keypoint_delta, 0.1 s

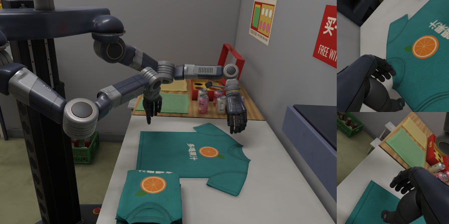R -63 512 1032, 4 100 0, -2 0 100, 51, tips 15 14 124, 21 80 125, 4 80 125, -12 80 122, -28 83 109. L 292 546 1031, 8 100 0, -3 0 100, 51, tips 15 -14 124, 21 -80 125, 4 -80 125, -12 -80 122, -28 -82 109. Base. Camera 1420, 2 42 91, 100 -4 0

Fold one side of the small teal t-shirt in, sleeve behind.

R500521493496500505495500496t500500499i500500500r500500500l500499500 L500500500500501495499501504t500500499i500500500r500500500l500500500 B500500500
